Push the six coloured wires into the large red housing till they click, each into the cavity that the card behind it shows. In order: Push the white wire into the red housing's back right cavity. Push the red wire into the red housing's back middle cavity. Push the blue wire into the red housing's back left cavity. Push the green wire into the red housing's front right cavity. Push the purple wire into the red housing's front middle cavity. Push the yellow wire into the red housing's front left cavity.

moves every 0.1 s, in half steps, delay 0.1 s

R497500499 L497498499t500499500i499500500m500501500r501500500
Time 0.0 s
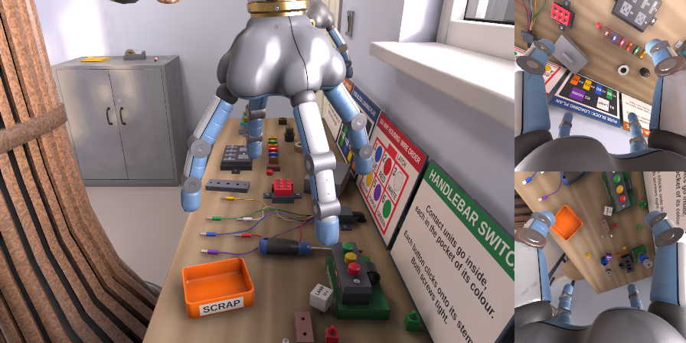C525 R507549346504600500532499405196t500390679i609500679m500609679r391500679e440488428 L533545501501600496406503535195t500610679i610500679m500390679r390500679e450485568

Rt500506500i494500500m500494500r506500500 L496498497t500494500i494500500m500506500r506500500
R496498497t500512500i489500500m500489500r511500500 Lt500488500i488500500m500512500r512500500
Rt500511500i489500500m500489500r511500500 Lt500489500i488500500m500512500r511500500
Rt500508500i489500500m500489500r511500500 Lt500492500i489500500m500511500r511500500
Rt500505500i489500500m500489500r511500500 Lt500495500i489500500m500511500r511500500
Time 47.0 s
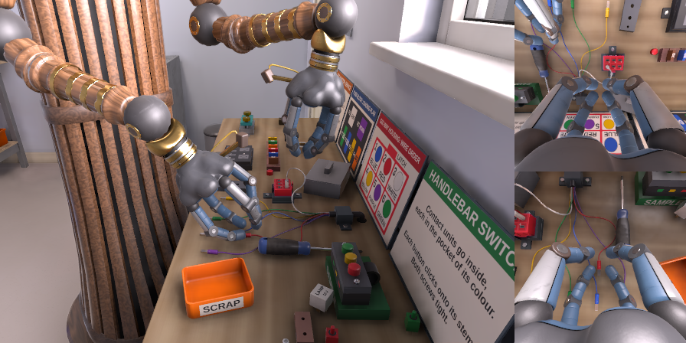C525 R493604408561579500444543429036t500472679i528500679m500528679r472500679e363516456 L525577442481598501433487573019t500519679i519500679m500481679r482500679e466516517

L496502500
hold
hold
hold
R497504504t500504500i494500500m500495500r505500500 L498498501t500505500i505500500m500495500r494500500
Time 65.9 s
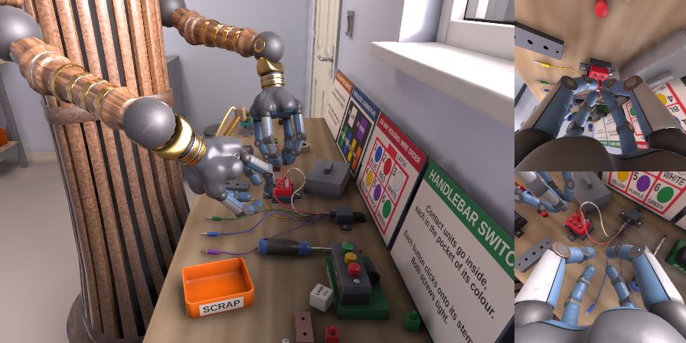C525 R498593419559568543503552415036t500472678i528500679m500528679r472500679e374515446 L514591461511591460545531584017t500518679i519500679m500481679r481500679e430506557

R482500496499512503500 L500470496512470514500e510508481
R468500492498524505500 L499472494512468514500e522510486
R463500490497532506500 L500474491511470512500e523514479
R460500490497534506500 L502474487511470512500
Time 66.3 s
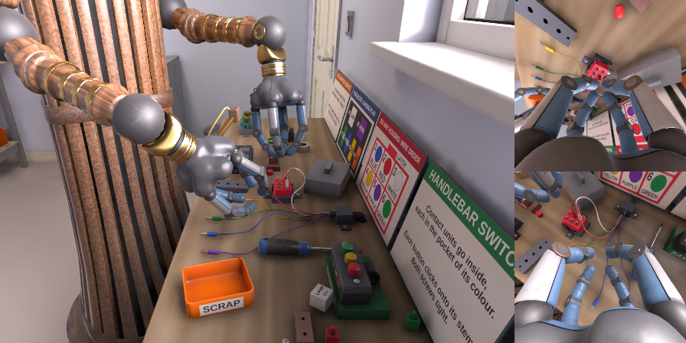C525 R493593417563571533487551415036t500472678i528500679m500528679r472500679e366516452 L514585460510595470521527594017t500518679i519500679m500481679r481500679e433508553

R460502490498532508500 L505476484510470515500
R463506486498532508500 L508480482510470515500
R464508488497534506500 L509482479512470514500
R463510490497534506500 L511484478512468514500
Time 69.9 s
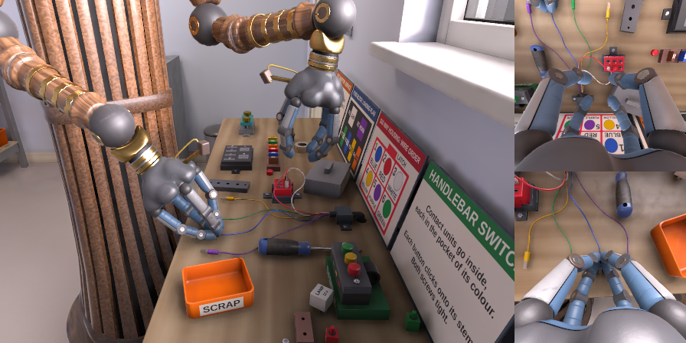C525 R475609410562578496440544433005t500488681i511499681m502512681r488498681e350515465 L523577440478598499433486573051t500536679i536500679m500464678r464500679e467516517

R501502502t500508496i490500495m497492495r509503495 L468498465485498526500
R499500503 L463500461482496530500
R499498503 L460500460480496531500
R499494503t500507496i491500495 L457500462480496531500
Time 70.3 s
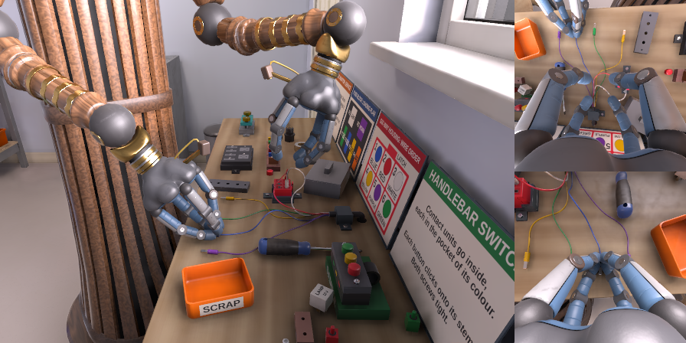C525 R475609410562578496440544433005t500489681i511500681m502513681r488499681e350515465 L514577431458590486435481573051t500536679i536500679m500464678r464500679e470516515

R499488503r509502495 L455502463481496533500
R498482501 L454506466481496533500
R497472499499494498500t500506496 L452510467480496531500
R497464499501488497500i492500495m497491495 L452514469480496531500
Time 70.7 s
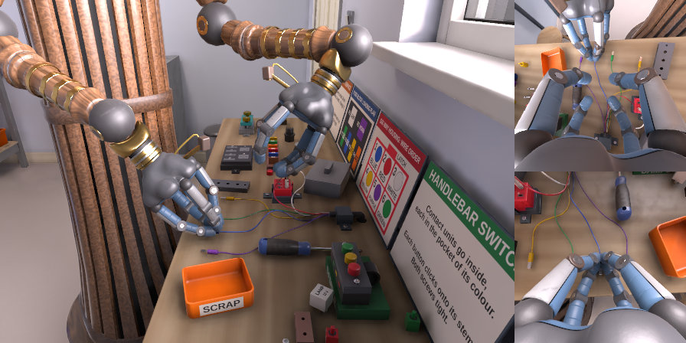C525 R475605410562578496441544432005t500489681i510500681m502514681r488499681e349515466 L503578423438574474438475575051t500536679i536500679m500464678r464500679e472515513

R496456500503482496500r508502495 L451518472480496531500
R491452500502478495500 L451522476482496530500
R488456499501478493500 L452526483486498521500
R488462499501480493500t500505497i492501496m497492496 L456526490491498512500
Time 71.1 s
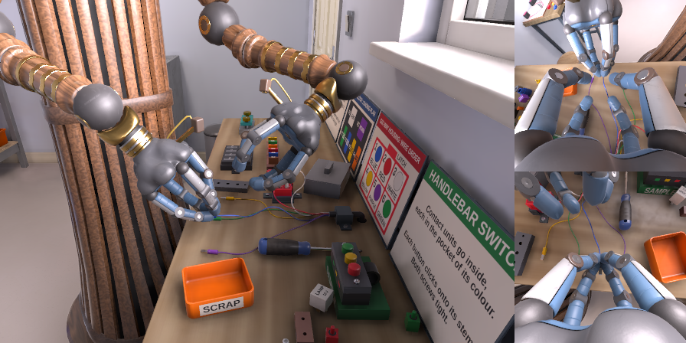C525 R473595410565576507454546424005t500489680i510501680m501514681r488499680e347515466 L492583417425556465443471577051t500536679i536500679m500464678r464500679e473515512

R490470499500484496500i493501496 L461522496
R491478500501488497500r508503496 L472518499
R496486500501492497500m497492495 L485510501
Ri491501498
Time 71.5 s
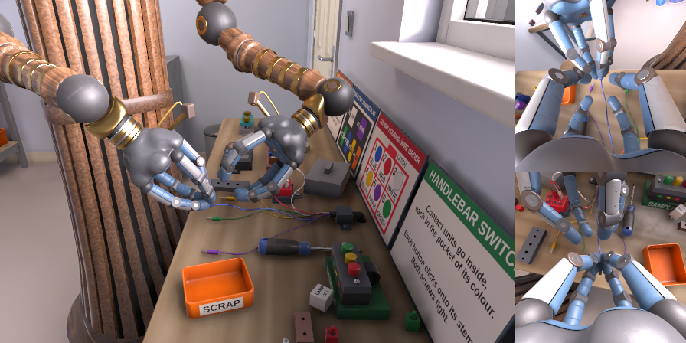C525 R472590410566574513463547420005t500489680i510501680m500514681r488500680e347515465 L486587416424553463443472577051t500536679i536500679m500464678r464500679e472515513

hold
R499500503
Ri492500496
Rt500504497i493500496
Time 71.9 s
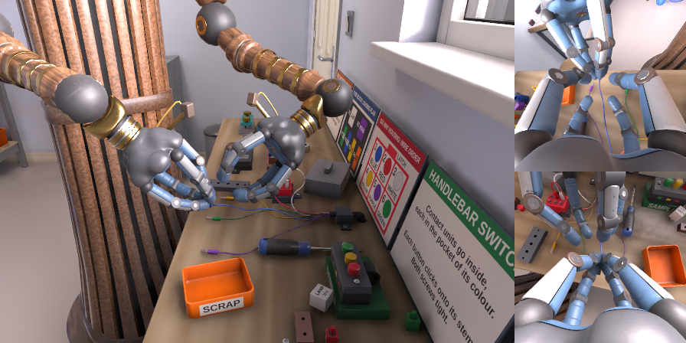C525 R472590410566574513463547420006t500489680i509502682m499515681r488500680e347515465 L487587416424554463443472577051t500536679i536500679m500464678r464500679e471515513

hold
R496500502
hold
Ri493501497
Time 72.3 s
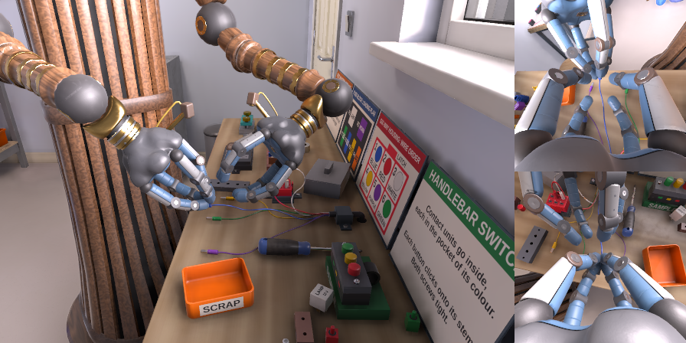C525 R472590410566574513463548420006t500489679i509502681m499515681r488500680e347515466 L486587416424554463443472577051t500536679i536500679m500464678r464500679e471515513

hold
hold
L495510496501500502500t500495500i495500500m500504500r504500500
Rt500504497 L493522490
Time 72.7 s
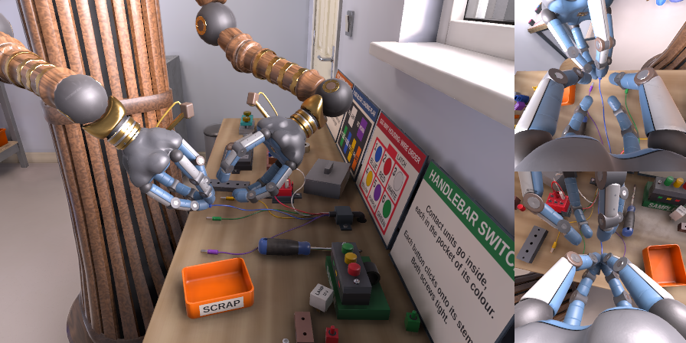C525 R472590410566574513463547420007t500489679i509502682m499515681r488500680e347515466 L486588416424553463443471577050t500535679i535500679m500465679r465500679e472515513

Rr507503496 L491528487t500495500i495500500m500504500r504500500
Ri494501497m499492496 L491530487t500495500i495500500m500504500r505500500
L490526490t500495500i495500500m500504500
Rr506503497 L492518493t500495500i495500500m500504500r505500500
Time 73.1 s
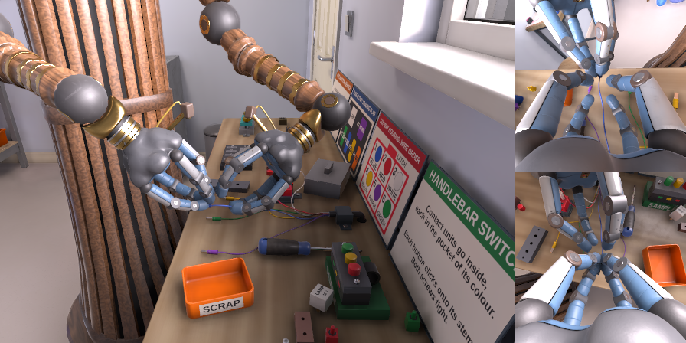C525 R472590410566574513463547420007t500488679i509502682m499515681r489500680e347515466 L484594413423553464443471577037t500527679i529500679m500470679r470500679e475515510

L495510496t500495500i495500500m500505500r505500500
L497504499t500495500i495500500m500505500r505500500
Rt500504498 Lt500495500i495500500m500505500r505500500
Lt500495500i494500500m500505500r505500500
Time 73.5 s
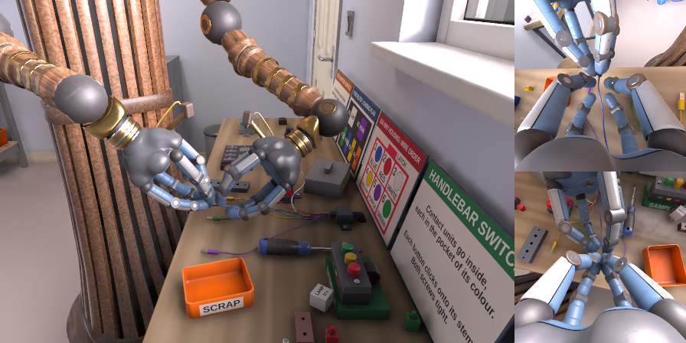C525 R472590410566574513463547420007t500488679i509502682m498515681r489500680e347515466 L484596412423553463443471577026t500521679i523500679m500476679r476500679e475515509

Lt500495500i494500500m500505500r505500500
Lt500495500i494500500m500505500r505500500
Lt500494500i494500500m500505500r505500500
Rr505504497 Lt500494500i494500500m500505500r506500500
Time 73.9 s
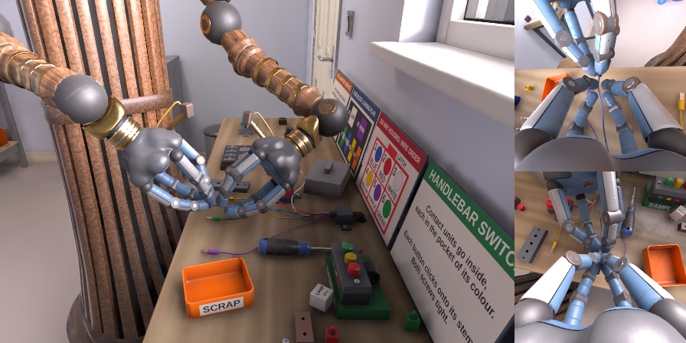C525 R472590410566574513463548420007t500488679i509502682m498515681r489500680e347515466 L484596412424553463443471577014t500515679i516500680m500481679r482500679e475515509

Lt500494500i494500500m500505500r506500500
Lt500494500i493500499m500506500r506500500
Rt500503498 Lt500494499i492500498m500506499r506500499
Lt500492500i490500500m500506499r507500499
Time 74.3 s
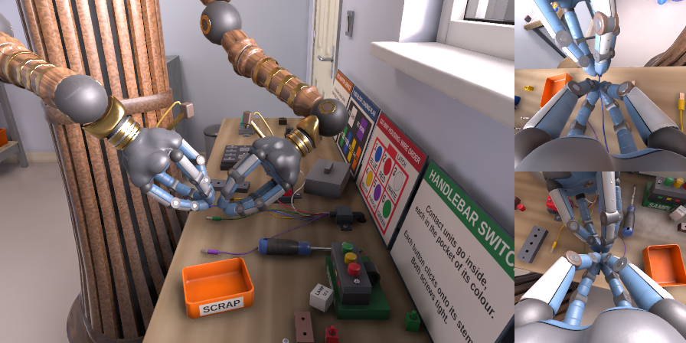C525 R472590410566574513463547420007t500488679i509502682m498515681r488500680e347515466 L484596412424553463443471577003t500510680i512499681m500487680r487500680e475515509

Lt500492499m500507499r508500499
Li489501497r510501500
Rt500503498i497501495 Lm500510500r511501499
Lm500511499r511501497
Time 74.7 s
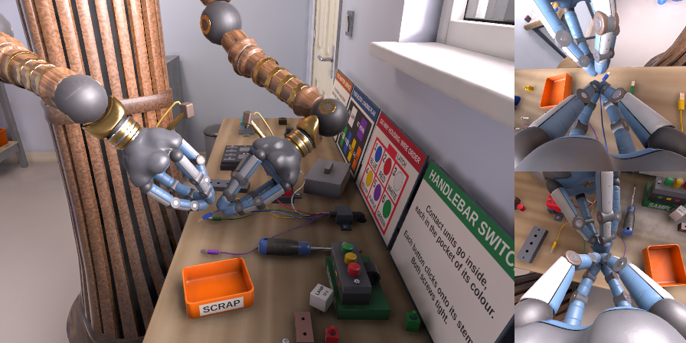C525 R472590410566574513463547420006t500489678i508502681m498514680r489501679e347515466 L484596412424553463443471577002t500509683i511499684m500487683r488499684e475515509

Li490501496m500515495
Rt500497499i502501498m500498497r499502498 Lt500494498i492501497m500508497r509500497
Rt500486500i514501500m500509498r487502500 Lt500498497i497500496m500500498r504499496
Rt500481501i522501502m500516499r480502501 Lt500497494i504499497m500497496r497498497
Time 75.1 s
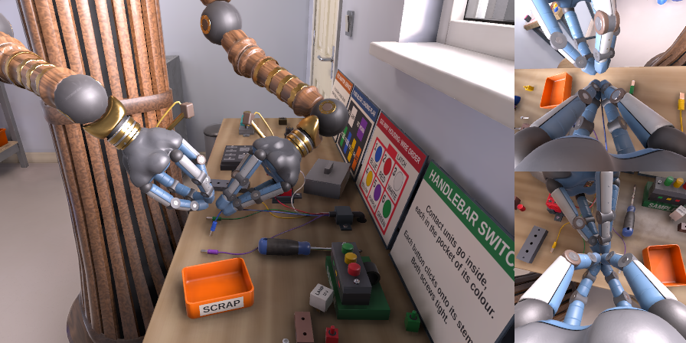C525 R472590410566574513463548420012t500484677i513503678m498516679r486502678e347515466 L484596412424553463443471577001t500511684i511500684m499490684r487501685e475515509

Rt500484501i518500501m500515500r482502501 Lt500502497i501500495m501494498r500498494
Rm500509501r490500501 Lt500505499i500500496m501495496r500499494
Rt500498500i503498499m501503500r497499500 Lt500501499m501498496r500499495
Rt500501500i500498500m501500500 Lm500501498r501500499
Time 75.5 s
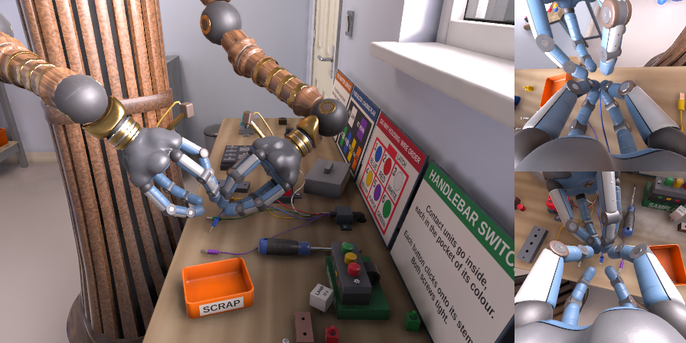C525 R472590410566574513463548420041t500469678i530503679m498529679r470503679e347515466 L484596412424553463443471577008t500514681i513500679m500485679r487500678e475515509

Rr501498500 Lm500502500
Rt500502500i499499500 Lt500499499
Rm501499500r501499500
Ri499499500r501499500
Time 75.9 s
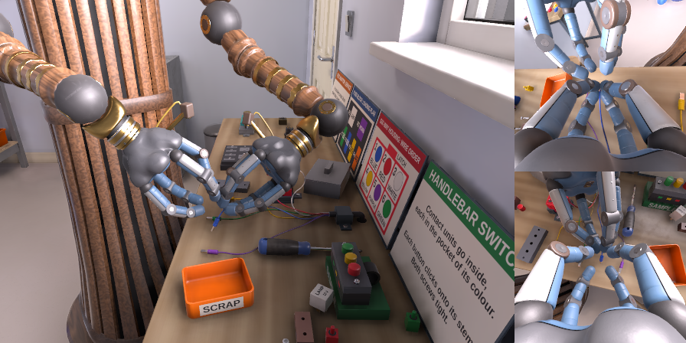C525 R472590410566574513463548420039t500471678i529501679m499529679r470501679e347515466 L484596412424553463443471577007t500513680i513500679m500486679r487500679e475515509

hold
R496498502 Lm500502500
R491498500t500501500i499499499m500499500r501499499
R483498498
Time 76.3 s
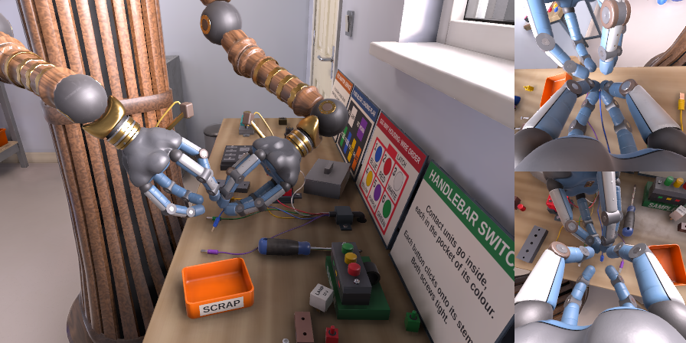C525 R471590410566574513463547420037t500471678i529500679m500528679r471500679e346515466 L484596412424553463443471577006t500513680i513500679m500487680r487500679e475515509

R472496495i499500500r501500500 L494498501m500502499r501500500
R458492493 L488498499
R447490490 L483498498
R440490489 L478496496
